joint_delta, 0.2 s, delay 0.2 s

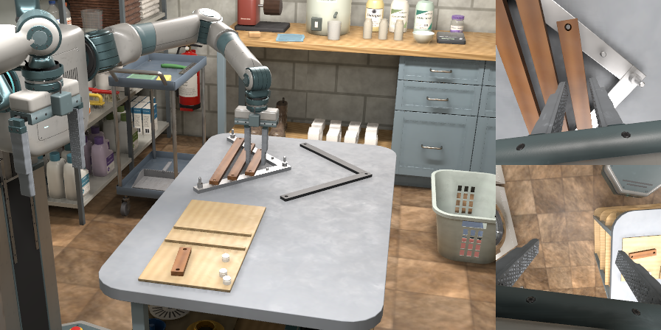R joints 120 70 -93 110 -71 110 -137, 477 -438 324, 0 0 -100, 0 100 0, 128. L joints 103 77 -120 116 86 -72 -38, 471 467 24, 0 -2 -100, 97 23 0, 37. Torso joints 736. Base. Camera 1275 -1319 815, -39 84 -38, 91 42 1

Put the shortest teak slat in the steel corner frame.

L512504508505509482499505 B500500500
